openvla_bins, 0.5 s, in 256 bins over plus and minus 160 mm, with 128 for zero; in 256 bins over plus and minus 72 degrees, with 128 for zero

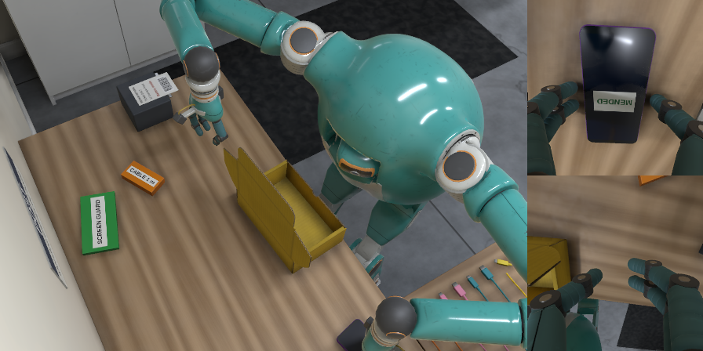R -128 -99 1298, -1 54 84, -68 -62 39, 29, tips 0 -24 146, 12 23 147, -12 23 147. L 231 379 1168, -2 54 84, -75 55 -37, 84, tips 0 50 145, 12 -51 146, -12 -51 146. Base. Camera 1199, 2 -54 -84

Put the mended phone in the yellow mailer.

128 128 128 128 128 128 60 128 128 128 128 128 128 128 128 128 128 128 128 128 128 128 145 128 127 128 128 135 129 128 134 129 128 128 128
